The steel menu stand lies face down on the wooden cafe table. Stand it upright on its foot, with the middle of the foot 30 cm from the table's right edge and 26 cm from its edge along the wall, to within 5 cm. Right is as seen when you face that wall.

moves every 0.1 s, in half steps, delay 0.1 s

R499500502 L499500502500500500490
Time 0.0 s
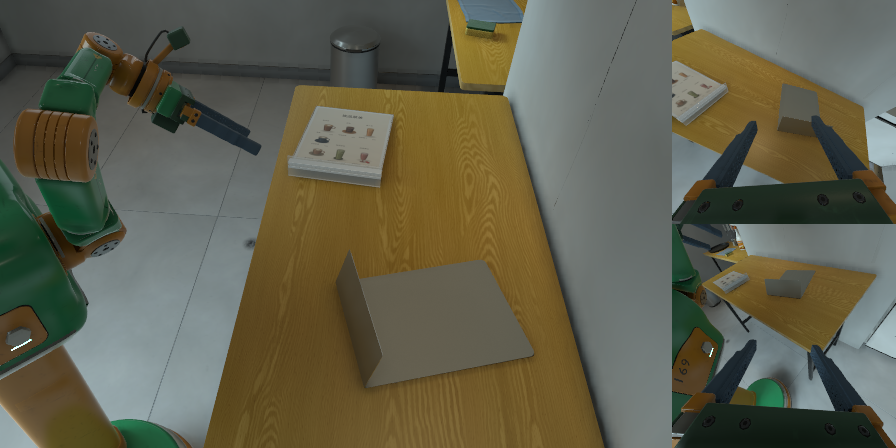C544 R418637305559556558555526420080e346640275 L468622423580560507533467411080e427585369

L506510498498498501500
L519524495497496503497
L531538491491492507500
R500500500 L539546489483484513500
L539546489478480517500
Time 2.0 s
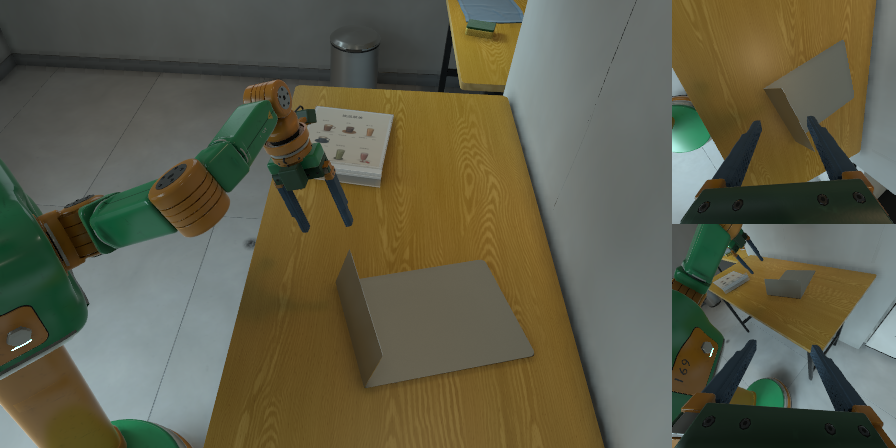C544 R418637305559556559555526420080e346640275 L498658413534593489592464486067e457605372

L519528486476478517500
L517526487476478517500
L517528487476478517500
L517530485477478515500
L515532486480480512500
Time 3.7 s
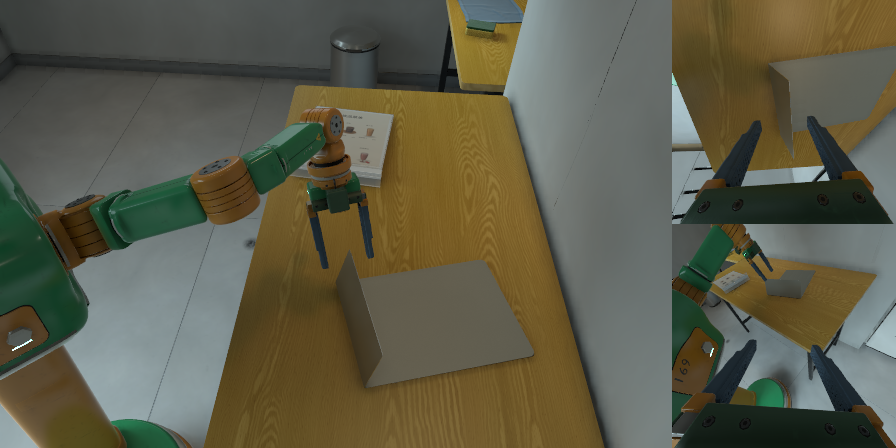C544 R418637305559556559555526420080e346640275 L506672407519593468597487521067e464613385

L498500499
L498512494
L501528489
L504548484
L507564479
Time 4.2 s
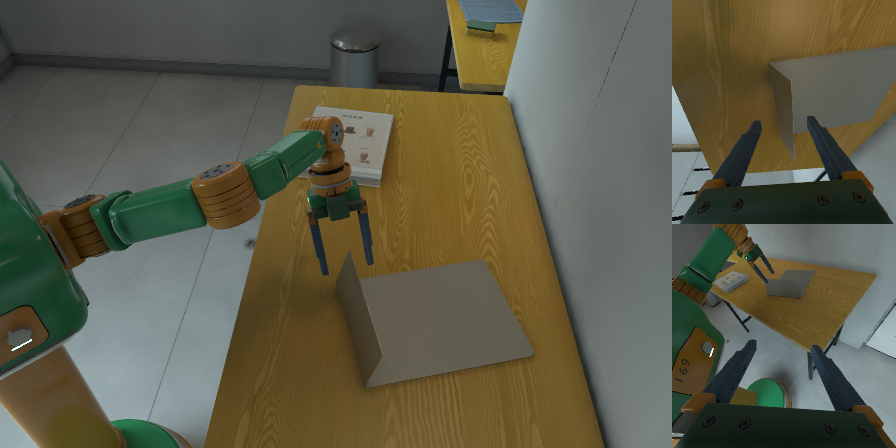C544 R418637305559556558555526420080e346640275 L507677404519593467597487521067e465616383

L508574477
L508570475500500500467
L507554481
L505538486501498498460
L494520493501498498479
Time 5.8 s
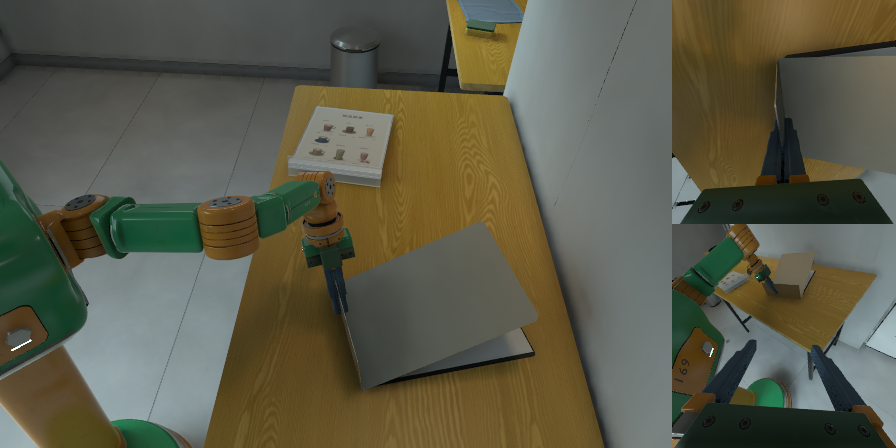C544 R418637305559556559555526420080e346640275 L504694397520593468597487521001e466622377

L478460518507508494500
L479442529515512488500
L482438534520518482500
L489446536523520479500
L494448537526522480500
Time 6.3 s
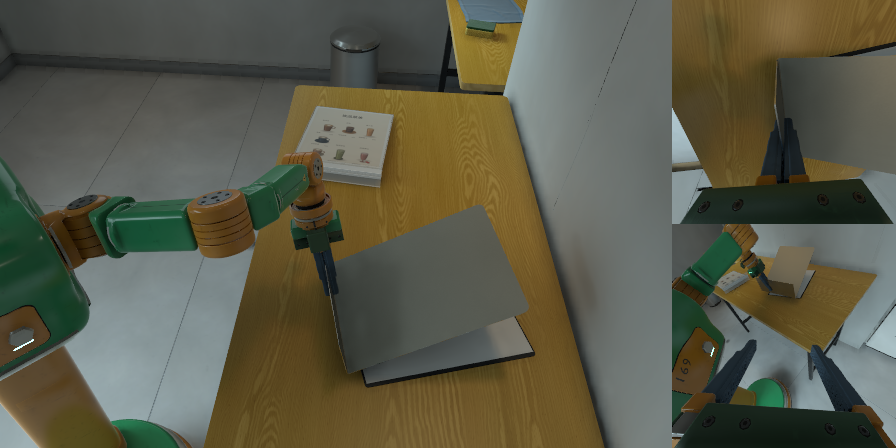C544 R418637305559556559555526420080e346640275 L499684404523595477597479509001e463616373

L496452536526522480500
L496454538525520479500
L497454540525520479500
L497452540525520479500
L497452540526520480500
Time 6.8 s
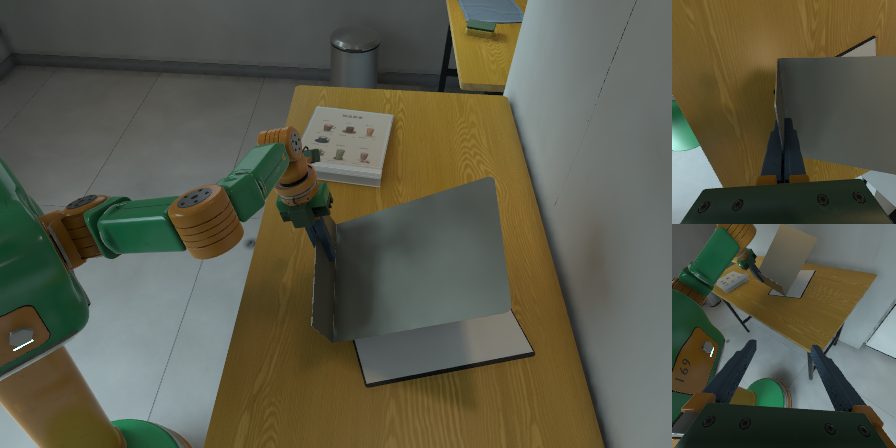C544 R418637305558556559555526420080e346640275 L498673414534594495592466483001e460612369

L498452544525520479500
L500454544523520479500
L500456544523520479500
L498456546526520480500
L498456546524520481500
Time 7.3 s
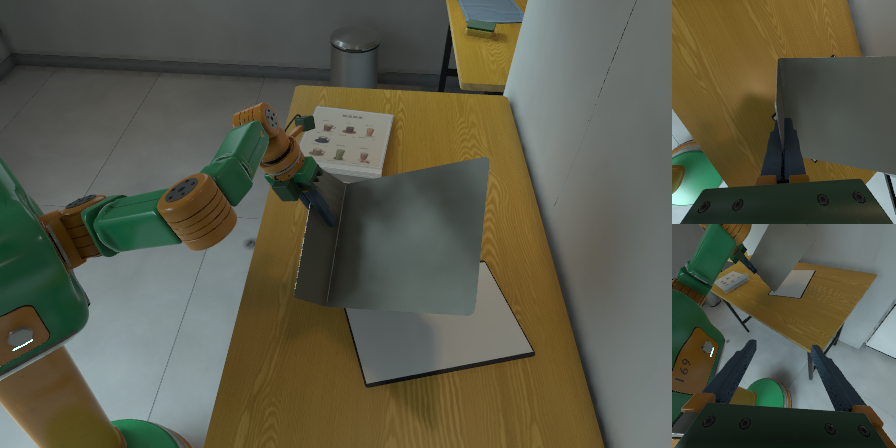C544 R418637305558556559555526420080e346640275 L498663425549587508580459456001e458608371

L500458546523520479500
L500460544523520479500
L500462544523518479500
L500464544524518481500
L500468544524520481500
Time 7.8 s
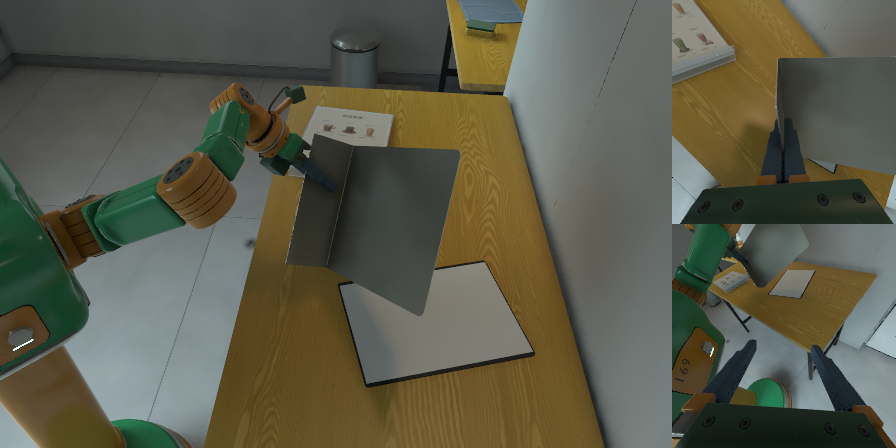C544 R418637305558556559555526420080e346640275 L499653437564575517562462431001e458604377

L499470542522520482500
L499472540521520480500
L498476538522520482500
L500480537524520481500
L501484535524518481500
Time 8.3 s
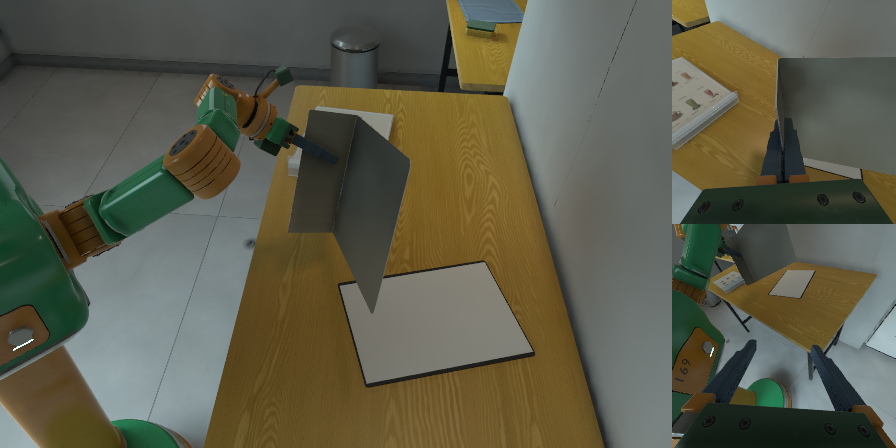C544 R418637305558556559555526420080e346640275 L500647447577561518543472414001e458602386

L499488534522520482500
L498494532522520482500
L499500534522520482500
L500516539522520482500
L499534542519518485500
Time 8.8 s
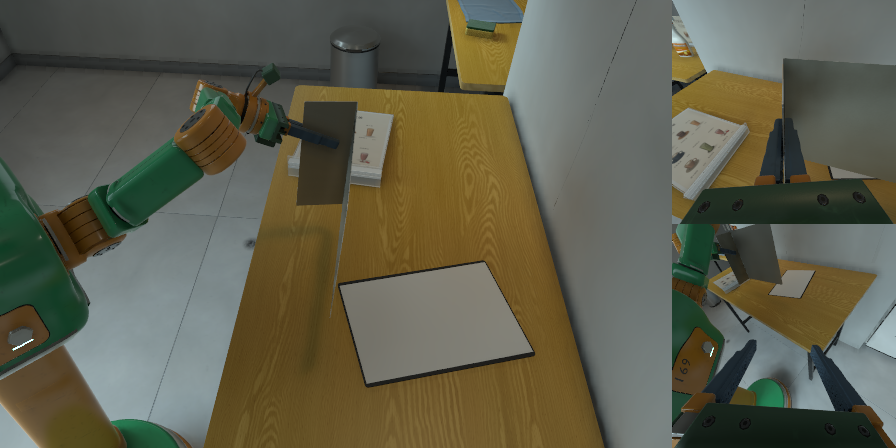C544 R418637305558556559555526420080e346640275 L501646457589544515522489403002e458604400

L497558534512510490500
L496574522503504497500
L494568510
L494548502
L495524497
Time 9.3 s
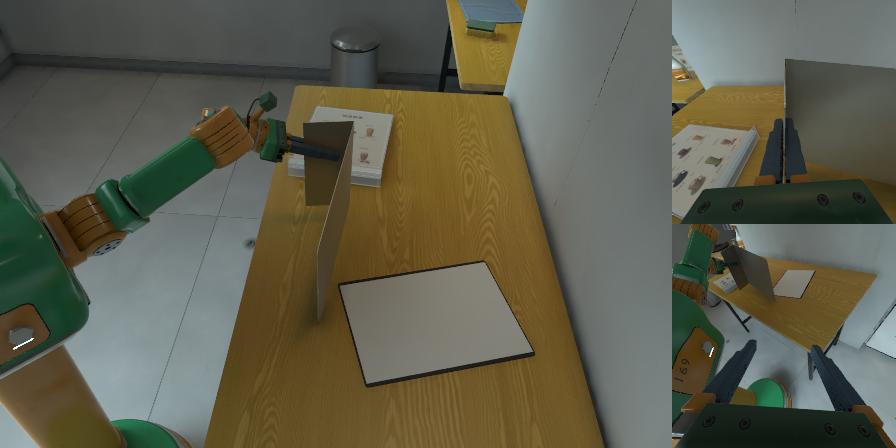C544 R418637305558556558555526420080e346640275 L501662465593535511512500401002e458616416

hold
hold
hold
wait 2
L496500499495500497500
L494504500
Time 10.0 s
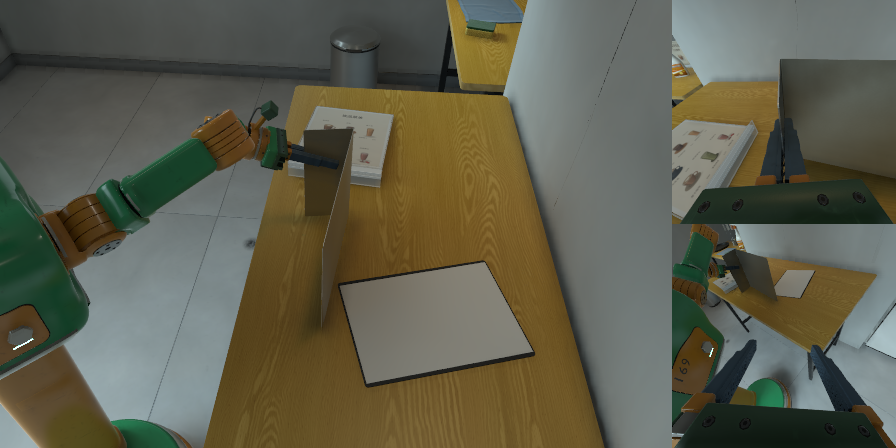C544 R418637305559556558555526420080e346640275 L501665465593536511512500401001e458617416

L494508502495500497500
L494508500
L496506499
L498496499500500500500
L498496501498500499500
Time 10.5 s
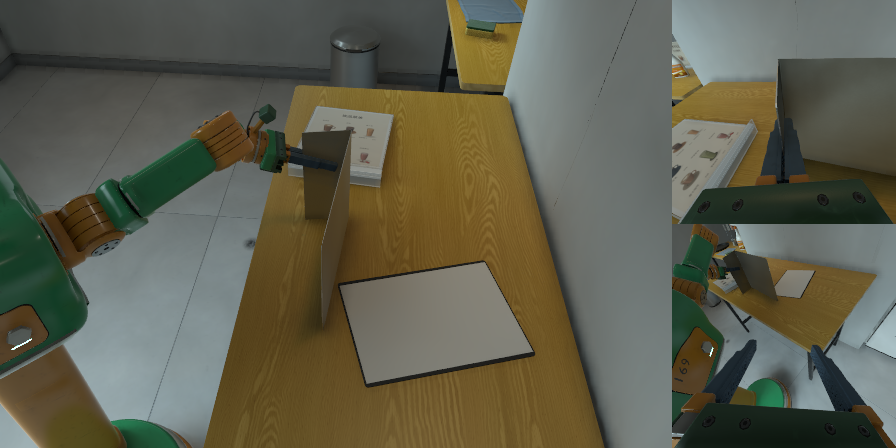C544 R418637305559556559555526420080e346640275 L501666465593535511512500401001e458618417

hold
hold
hold
L496496499496500499500
L498498499496500499540
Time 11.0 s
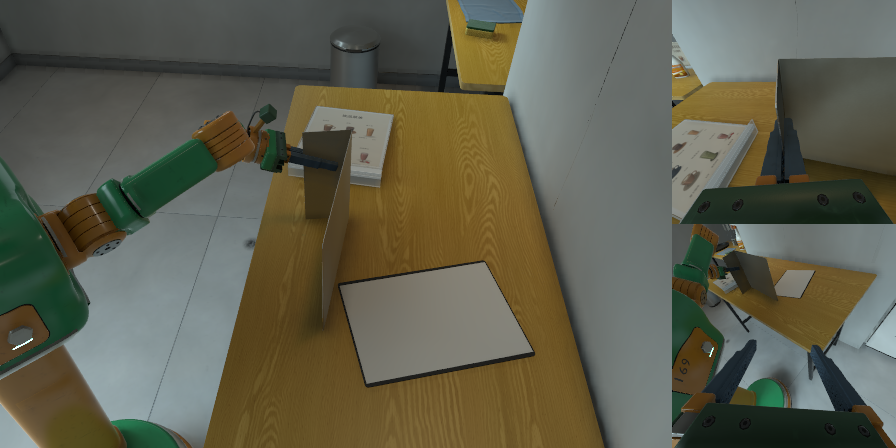C544 R418637305559556558555526420080e346640275 L501666465593535511512500401001e458618417

L497498497495500497540
L495500497496500499539
hold
L496500501
L485494500
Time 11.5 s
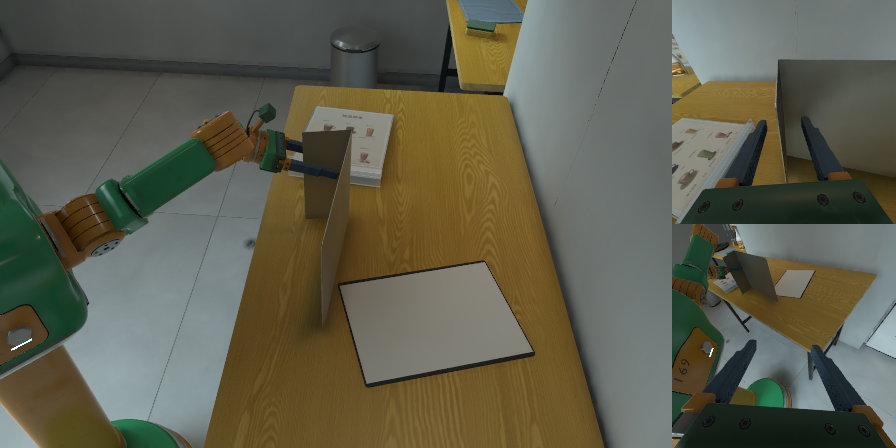C544 R418637305559556558555526420080e346640275 L501666465593535510512498401050e458618417

L468488496
L445480495
L426472494
L419468491
L425470490e481494522
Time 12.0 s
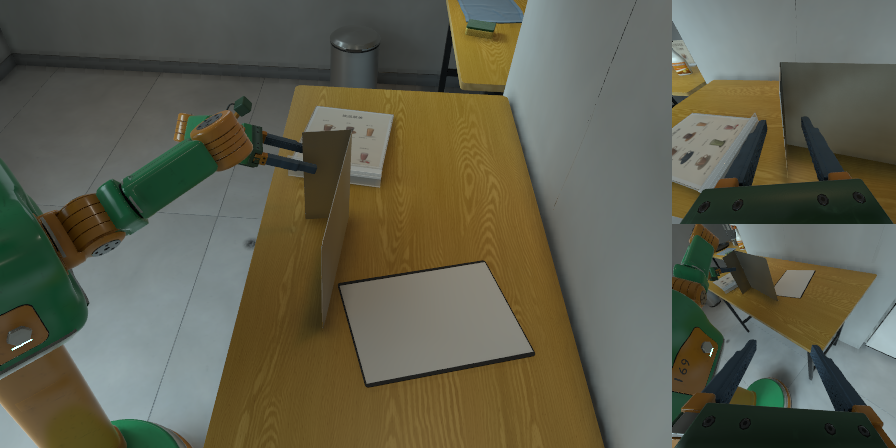C544 R418637305558556559555526420080e346640275 L488661463593535511512498401050e457618418

L439470488498494501500e474460511
L461468480493482504500e487436475
L484470471488472510500e502432439
L501474466487470514500
L511478466485470514500
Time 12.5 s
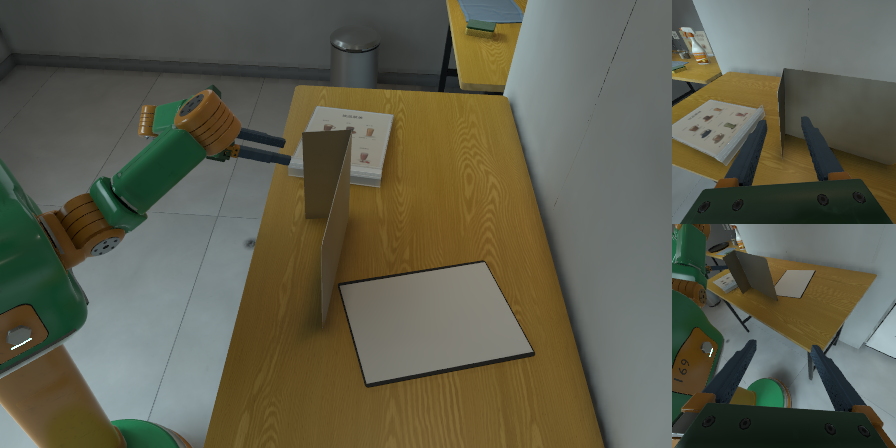C544 R418637305559556558555526420080e346640275 L477654459589540522527493404050e455608414

L515478465485470514500
L517478462485468514500
L518478460487468514500
L521476457487468512500
L523476456485468512500
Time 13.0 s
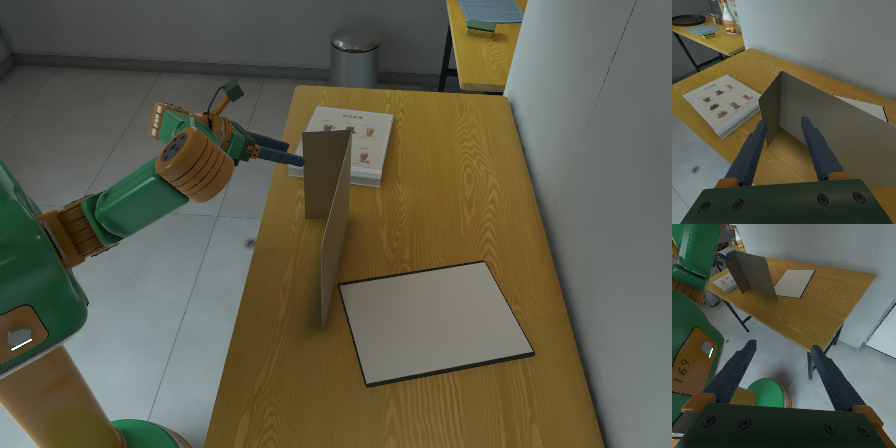C544 R418637305559556558555526420080e346640275 L483647448571556542558487419050e457603375

L528476457485468512500
L528476459487468512500
L528476459486468510500
L528478459486468510500
L526482460486468510500
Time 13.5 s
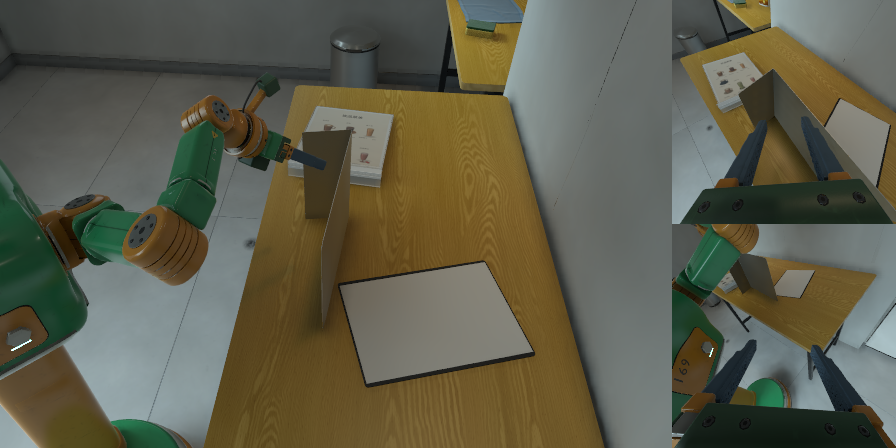C544 R418637305559556558555526420080e346640275 L491640436550569553580487441050e452612356

L527484462486466510500
L525486464484466511500
L523490469484468511500
L520494474486468510500
L518498476486468510500
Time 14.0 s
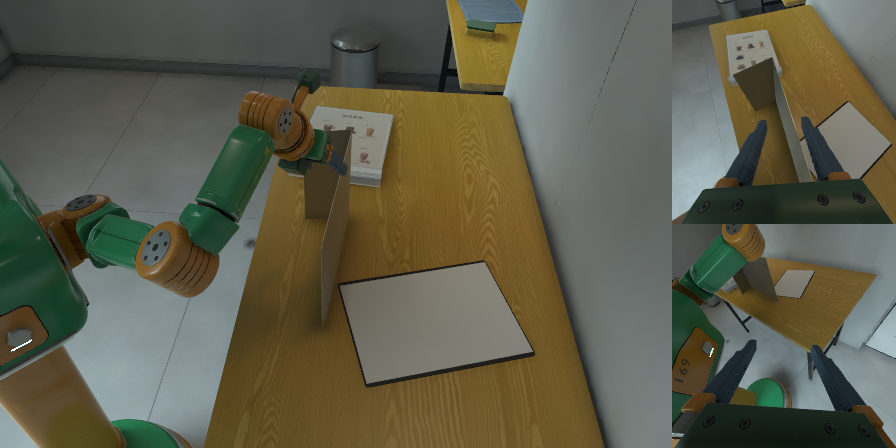C544 R418637305559556558555526420080e346640275 L498637427524579556595492470050e456616359

L514502482488472510500
L511510493489480505500
L506512500492488502500
hold
L498502501
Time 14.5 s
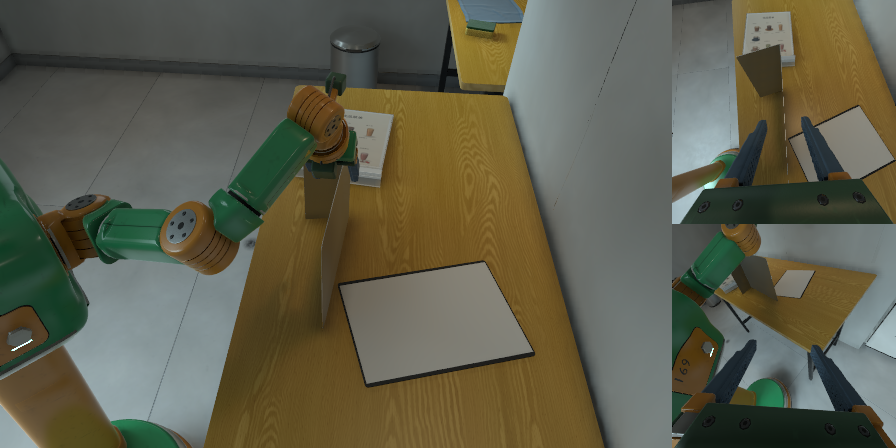C544 R418637305559556558555526420080e346640275 L501639424511583554599496486050e460615365

hold
hold
L498508507
L498520517499500502500
L500536529499502504500
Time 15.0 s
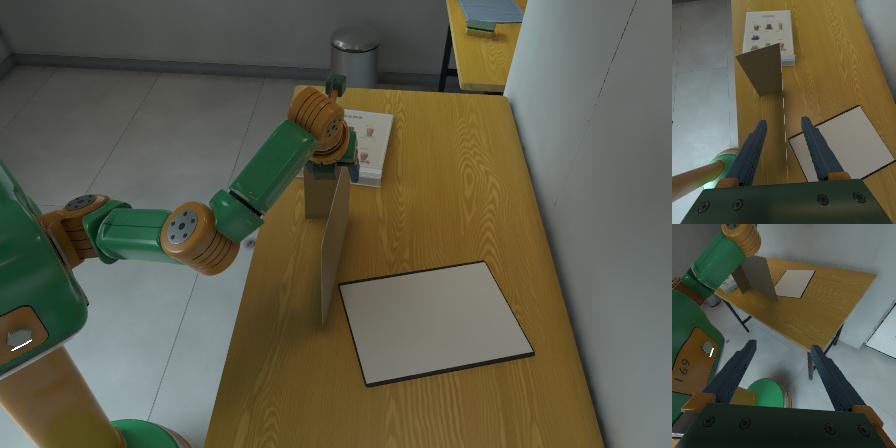C544 R418637305559556559555526420080e346640275 L501641426510584554599497486050e460616366

L502546539500504506500
L502552545
L503556547501502502500
L502558543
L502554539500500500474
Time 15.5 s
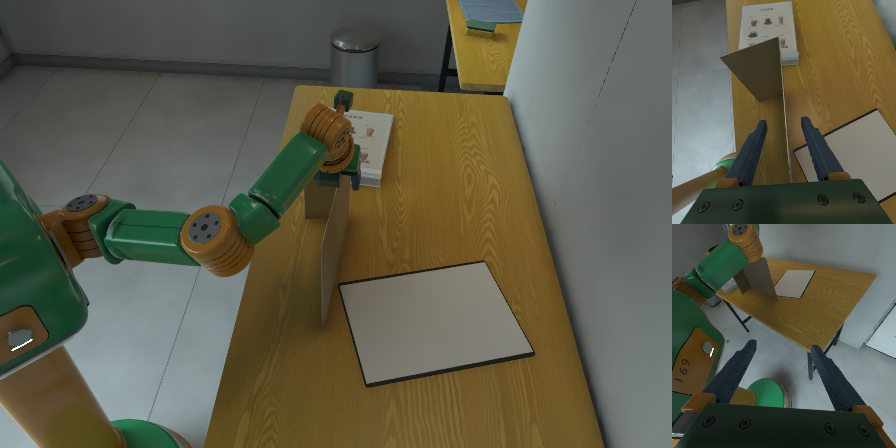C544 R418637305559556559555526420080e346640275 L502655437508584553599500484050e464623370

L502542531500500500500
L501530520
L499514511
hold
hold
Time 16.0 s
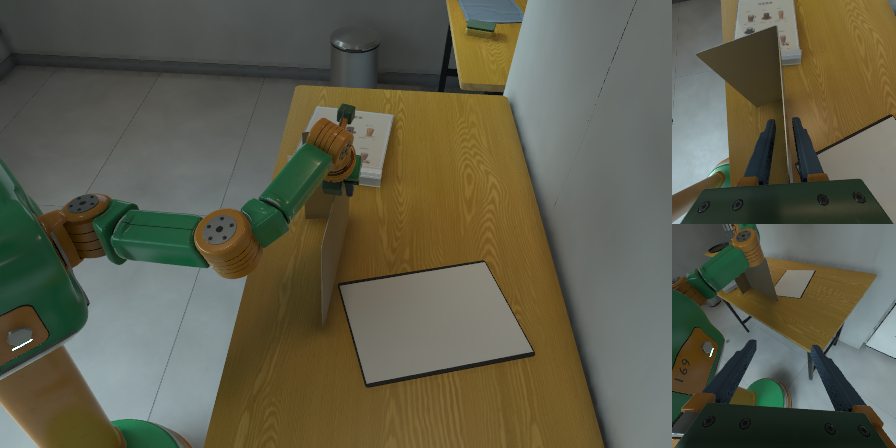C544 R418637305559556559555526420080e346640275 L503662442508584553599501484024e466626373

L498498501500500500476
L498500501
hold
hold
hold
hold
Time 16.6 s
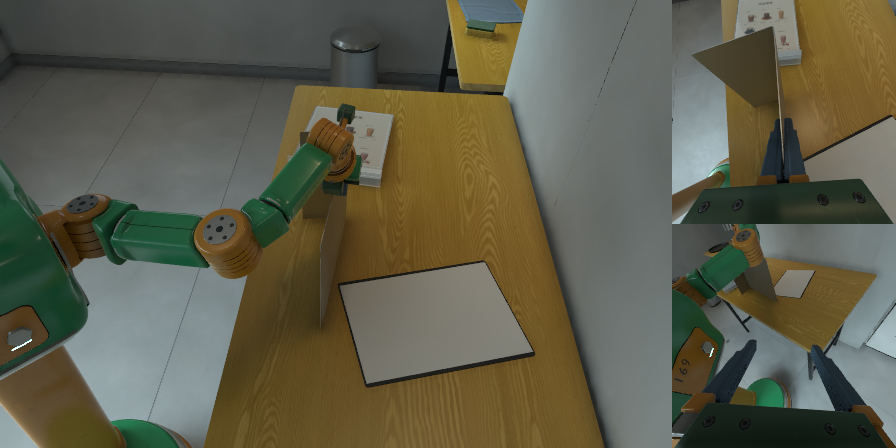C544 R418637305559556559555526420080e346640275 L503662442508584553599501484001e466626373

L498482499
L500464494
L507446481493498496500
L512434468485496492500
L514442459478492487500
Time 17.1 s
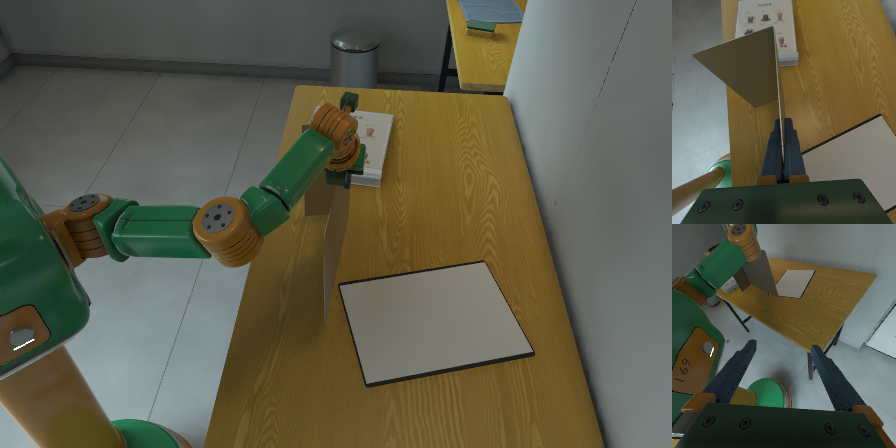C544 R418637305558556559555526420080e346640275 L505655439509586550599498485001e465622374

L515462458473490485500
L519478457469490484500
L519484457469490484500
L519488455469488484500
L518490453468488482500
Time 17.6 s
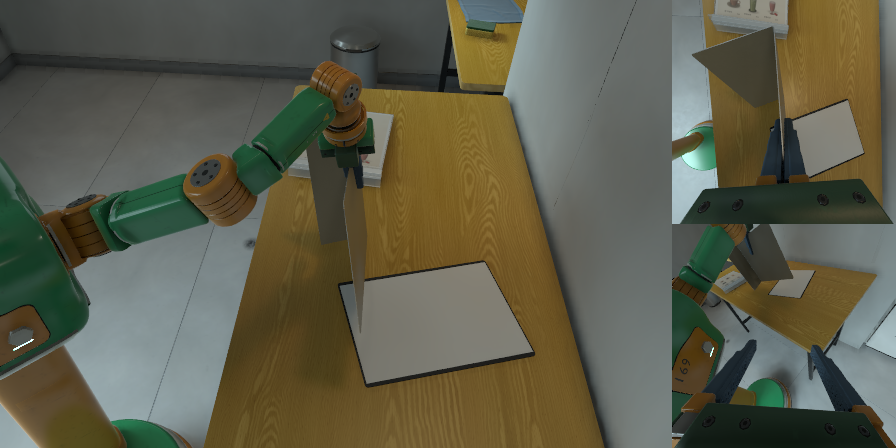C544 R418637305558556559555526420080e346640275 L511648427518596523598482499001e463610383

L520492451466490482500
L521494449467490484500
L522498450469490486500
L523500448469490484500
L523502448466490482500
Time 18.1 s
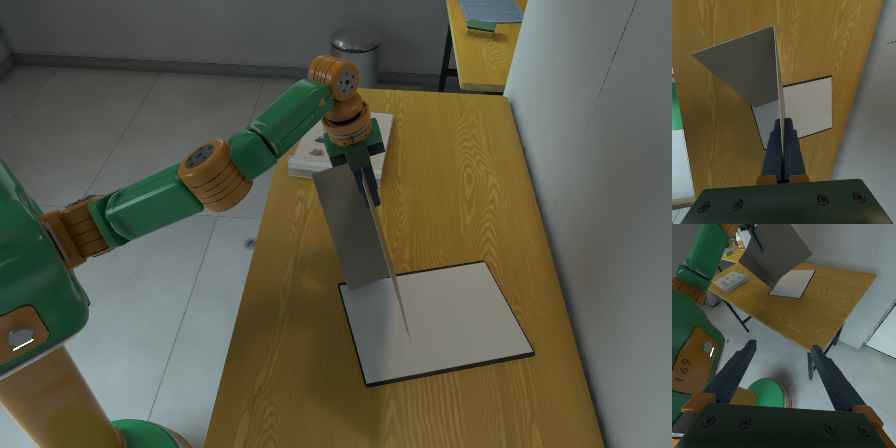C544 R418637305558556558555526420080e346640275 L517648415529596500595471515001e462608385

L521504449467488484500
L522506450467488484500
L522508450467490484500
L522510450467490484500
L520512451467490484500
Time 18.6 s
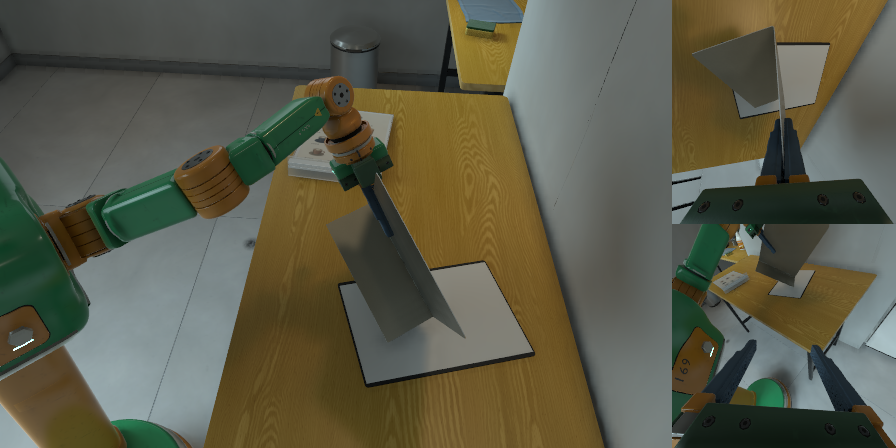C544 R418637305559556558555526420080e346640275 L525651401546585473586465537001e461607381

L518514453467488484500
L519516455467488484500
L518518460467490486500
L516520460465490485500
L516526460467490484500
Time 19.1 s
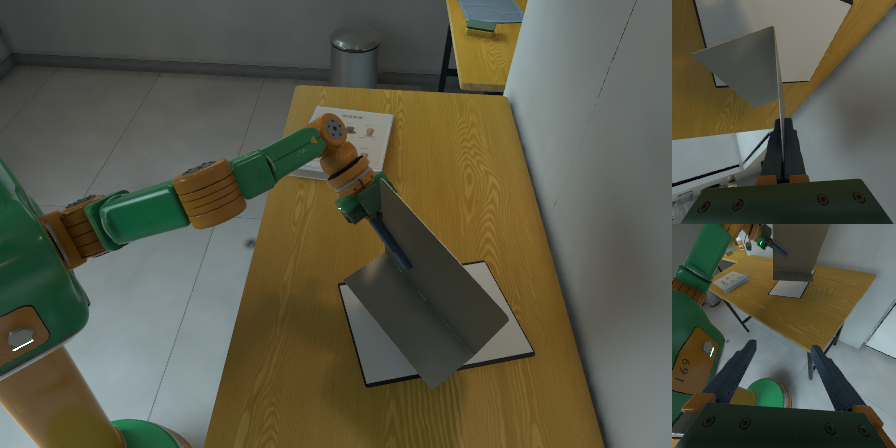C544 R418637305559556558555526420080e346640275 L532657389561566456576467556001e461609378

L518534460469490486500
L515550463476492490500
L512562468483496492500
L505558480491500496500
L500540492
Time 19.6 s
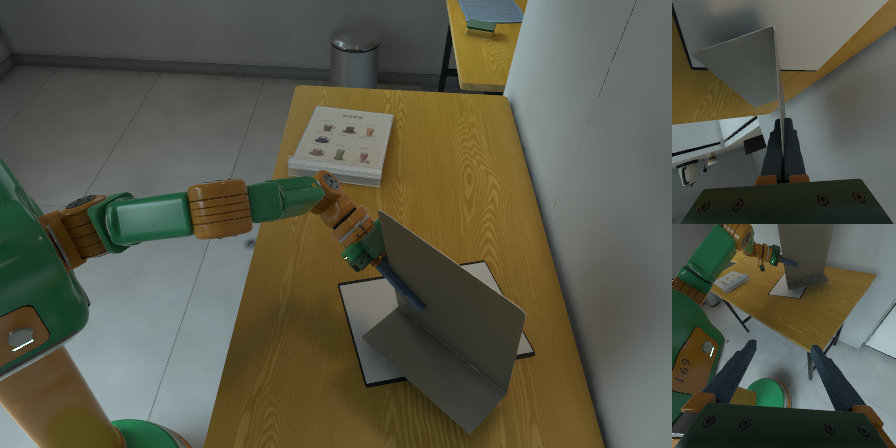C544 R418637305559556558555526420080e346640275 L537669380570551450569472567001e463614377

L494518500
L494502500
L494496500498500499500
L496494499
hold
L498498499
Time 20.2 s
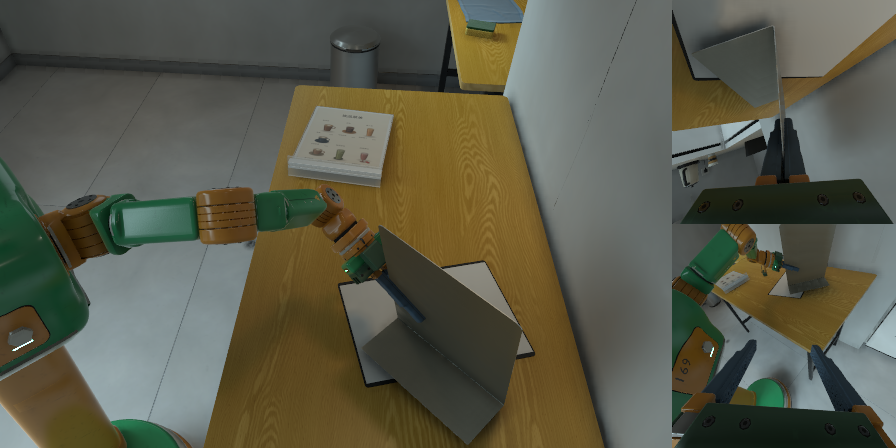C544 R418637305559556559555526420080e346640275 L537674380569552449570472566001e465617378

L499502498
L499504498499500498500
L498504499
L498504499
L498506501
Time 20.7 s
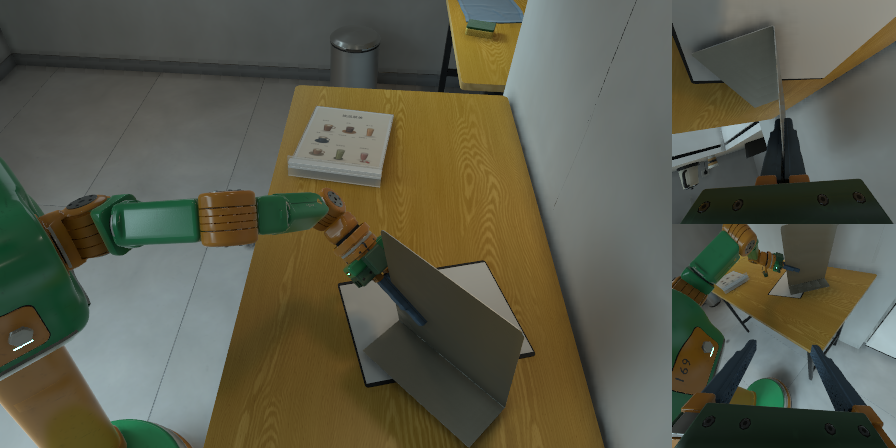C544 R418637305558556558555526420080e346640275 L538676379569552450570472566001e465619377

L496506501
L496506501
L498496501
L498496499
hold
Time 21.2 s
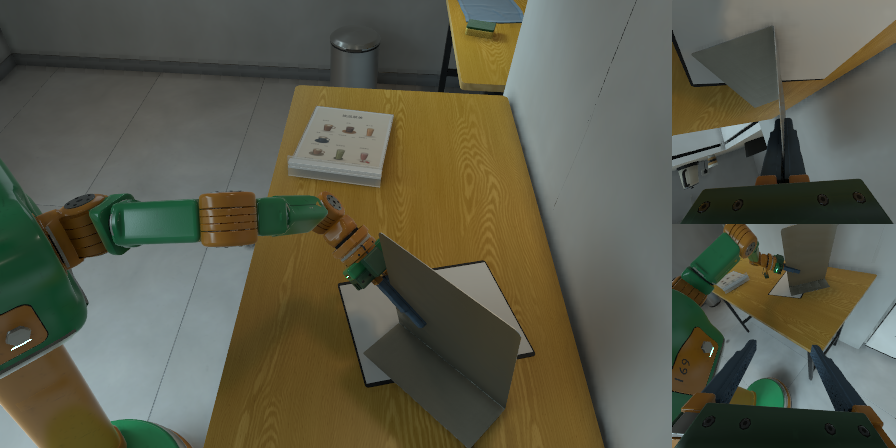C544 R418637305559556558555526420080e346640275 L538677379569551449569472566001e466620378

hold
hold
hold
L496498499500500500540
L496498499498500499540
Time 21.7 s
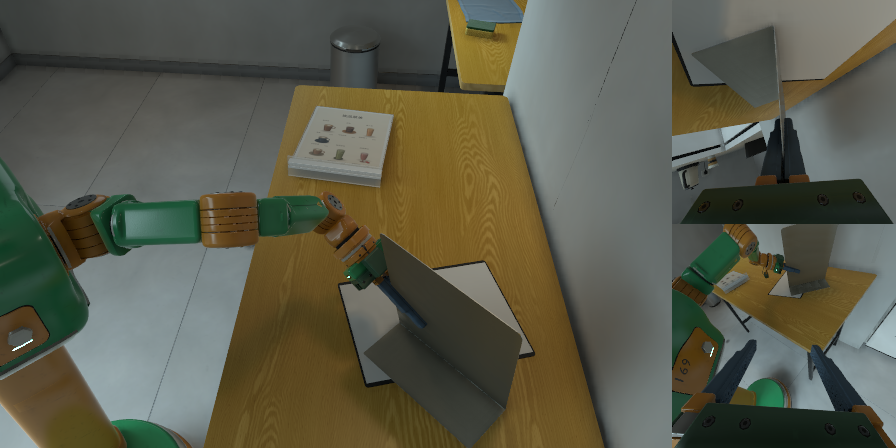C544 R418637305559556558555526420080e346640275 L538677379569551449569472566001e466620378

L496498501498500499540
L498500501500500500522
hold
hold
L495496504
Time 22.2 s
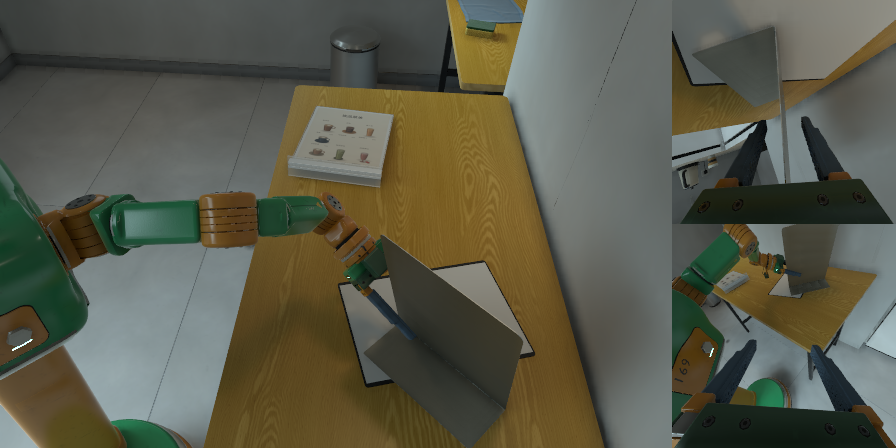C544 R418637305559556558555526420080e346640275 L538677379569551449569472566050e466620378

L484488511
L470478521
L453464532
L439452544
L429446551
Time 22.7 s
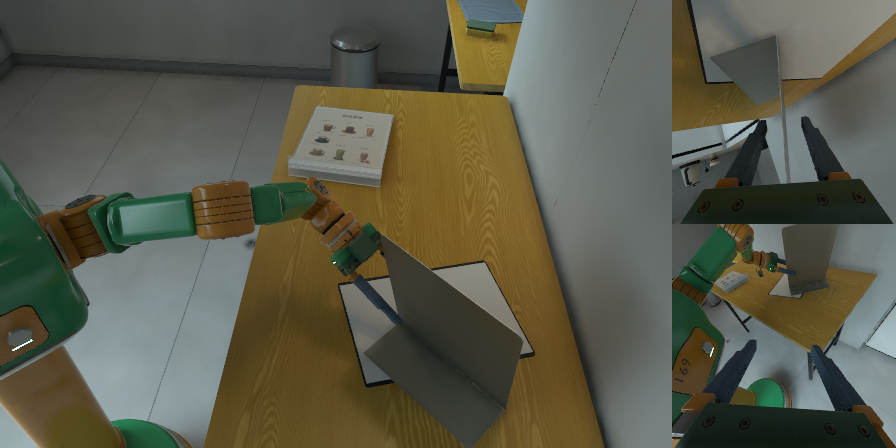C544 R418637305558556559555526420080e346640275 L530671385570551450569472566050e464616378

L429448551
L429448551
L434452545
L449462535e487474522
L465474524e487476522
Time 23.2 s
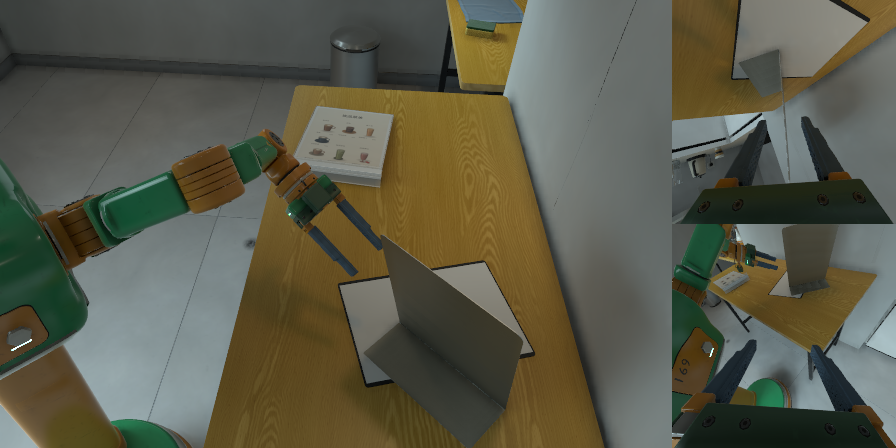C544 R418637305558556559555526420080e346640275 L513658397570551450569472567050e461606382

L482488511e492486515
hold
hold
L498498501
hold
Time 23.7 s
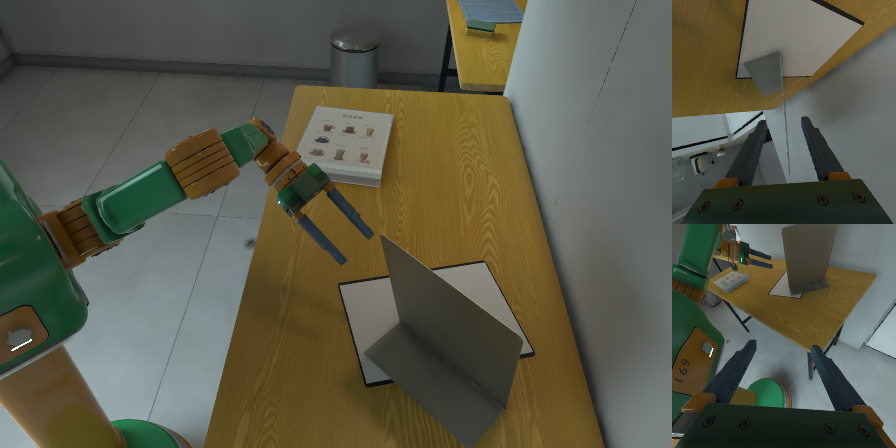C544 R418637305559556559555526420080e346640275 L510656399569551449569472566050e459603385

L496498501
hold
hold
hold
hold
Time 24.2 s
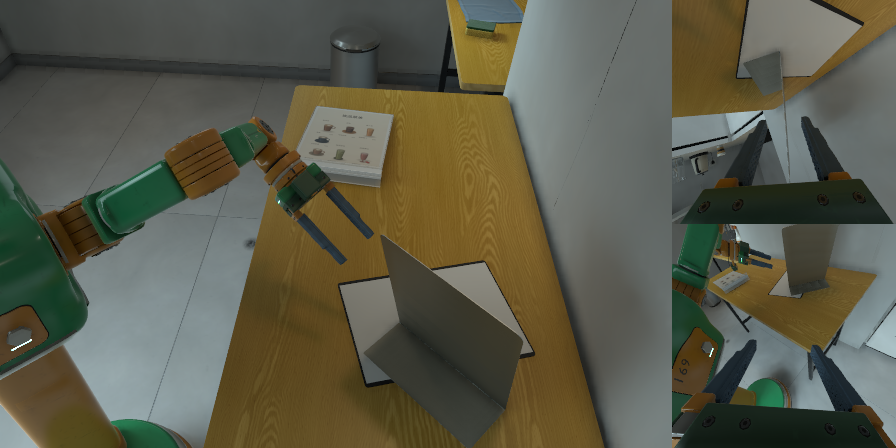C544 R418637305559556558555526420080e346640275 L510656399569551449569472566050e459603385

hold
hold
hold
hold
hold
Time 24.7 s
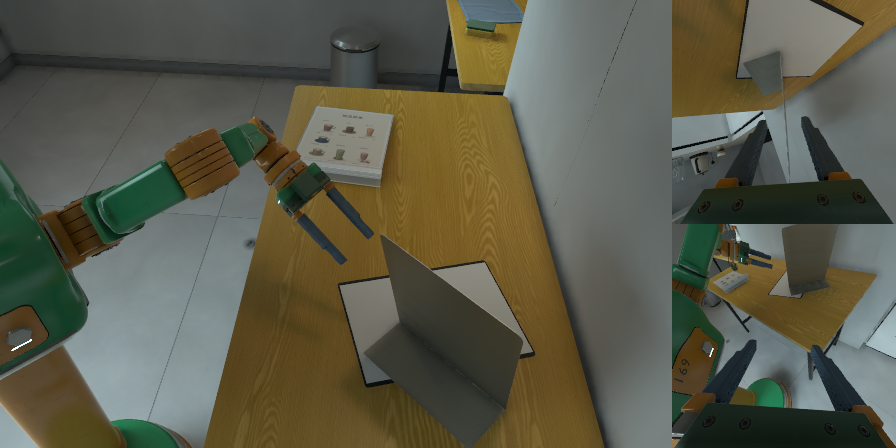C544 R418637305559556558555526420080e346640275 L510656399569551449569472566050e459603385

done
